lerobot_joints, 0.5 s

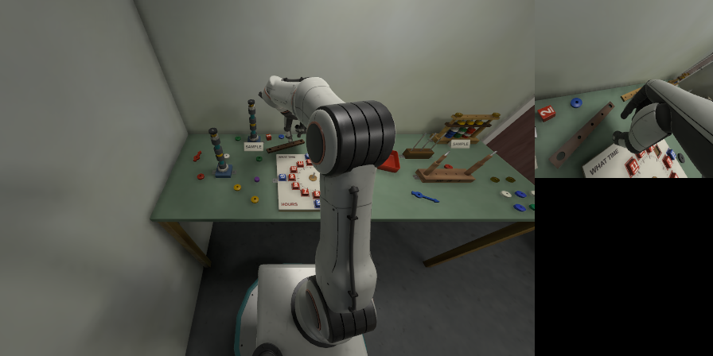R joints -12 24 87 -61 70 64, 723 22 879, 0 -3 -100, 60 -80 2, 18, tips 21 39 177, 22 95 178, 9 62 106, -14 57 94, -31 56 85. Torso joints 348. Base. Head 0 50. Camera 19 157 1410, 64 0 -77, 0 -100 0
{"j1.pos": -12.3, "j2.pos": 23.9, "j3.pos": 86.6, "j4.pos": -60.6, "j5.pos": 70.0, "j6.pos": 64.5, "grip.pos": 14, "thumb_x.pos": 21.1, "thumb_y.pos": 38.5, "thumb_z.pos": 176.7, "index_x.pos": 21.6, "index_y.pos": 94.6, "index_z.pos": 177.8, "middle_x.pos": 9.1, "middle_y.pos": 61.9, "middle_z.pos": 105.7, "ring_x.pos": -14.0, "ring_y.pos": 57.1, "ring_z.pos": 93.6, "little_x.pos": -30.6, "little_y.pos": 55.8, "little_z.pos": 84.7, "t1.pos": 347.5, "forward.pos": 0.0, "left.pos": 0.0, "turn_left.pos": 0.0, "pan.pos": 0.0, "tilt.pos": 50.0}

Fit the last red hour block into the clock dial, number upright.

{"j1.pos": -12.0, "j2.pos": 23.7, "j3.pos": 87.1, "j4.pos": -52.2, "j5.pos": 53.5, "j6.pos": 51.6, "grip.pos": 14, "thumb_x.pos": 20.9, "thumb_y.pos": 38.0, "thumb_z.pos": 176.8, "index_x.pos": 21.3, "index_y.pos": 94.8, "index_z.pos": 177.7, "middle_x.pos": 9.0, "middle_y.pos": 62.0, "middle_z.pos": 105.8, "ring_x.pos": -14.0, "ring_y.pos": 57.1, "ring_z.pos": 93.7, "little_x.pos": -29.9, "little_y.pos": 55.6, "little_z.pos": 84.5, "t1.pos": 347.5, "forward.pos": 0.0, "left.pos": -0.1, "turn_left.pos": 0.0, "pan.pos": 0.1, "tilt.pos": 50.1}
